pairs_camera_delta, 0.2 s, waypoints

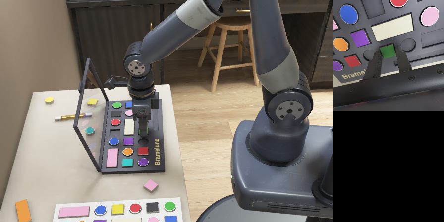R -64 46 1126, 1 77 64, -4 -64 77, 30. Base. Camera 781, -1 -77 -64

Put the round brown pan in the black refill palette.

position x=-2 y=-18 z=-7 rotation rx=+0.5 ry=-0.1 rz=+0.1 | base forward=+0 left=+0 turn_left=+0.0
